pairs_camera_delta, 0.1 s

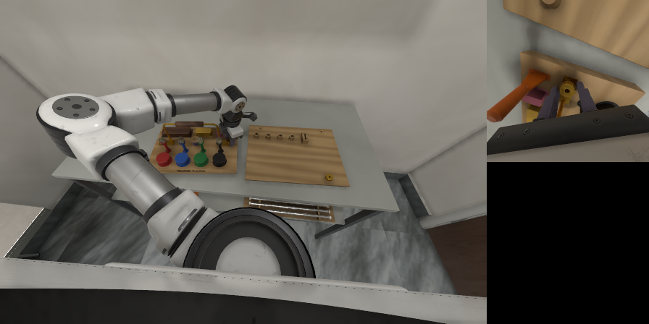R -60 -97 710, -13 45 88, 47 81 -34, 35. Base. Head 4 56. Camera 597, 0 -56 -83

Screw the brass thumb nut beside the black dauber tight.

position x=+0 y=+0 z=+0 rotation rx=+1.5 ry=-4.2 rz=-8.2 grip=-13 | base forward=+0 left=+0 turn_left=+0.0
